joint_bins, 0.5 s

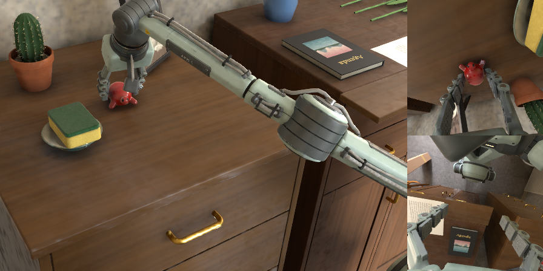R joints 160 10 -105 76 -23 107 -113, 332 34 183, 0 0 -100, 0 100 0, 116. L joints -48 135 42 30 134 -81 -32, 689 577 34, 49 -9 -87, 18 98 0, 51. Torso joints 226. Camera -159 981 592, 65 -48 -58, -56 -83 5

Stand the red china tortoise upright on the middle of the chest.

128 128 128 128 128 128 128 255 127 127 128 130 128 130 128 92 128
